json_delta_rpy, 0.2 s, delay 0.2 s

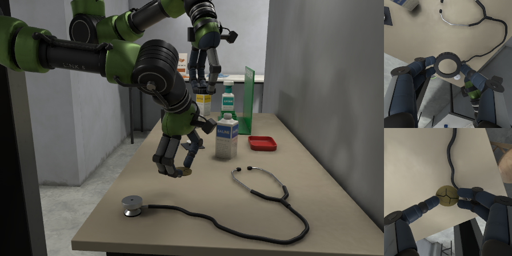R 501 12 87, 0 3 -100, -18 -98 -3, 30, tips 0 -24 129, 12 24 131, -12 23 130. L 499 146 254, 0 0 -100, 71 -71 0, 46, tips 0 32 145, 12 -31 146, -12 -31 146. Base. Camera 762 -549 344, -38 89 -25, 92 39 1

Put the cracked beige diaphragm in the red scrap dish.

{"right": {"position": {"x": 0.4, "y": 1.2, "z": -0.3}, "grip": 0.12}, "left": {"position": {"x": 0.5, "y": 1.3, "z": -0.6}, "grip": 0.24}, "base": {"forward": 10.7, "left": 37.0, "turn_left": 0.4}}
